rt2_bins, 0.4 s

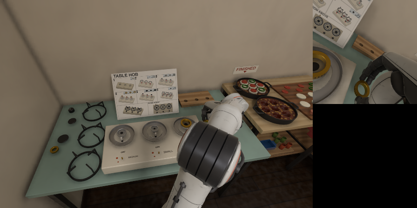R 540 -384 76, 0 -1 -100, 98 -18 0, 43, tips 21 34 176, 34 98 178, 9 98 178, -14 59 80, -31 59 73. Base. Camera 11 35 762, 73 -15 -67, -20 -98 0

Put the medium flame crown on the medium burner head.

0 129 169 179 129 128 168 203 128 128 128 128 128 128 128 128 128 128 129 127 128 128 128 128 128 128
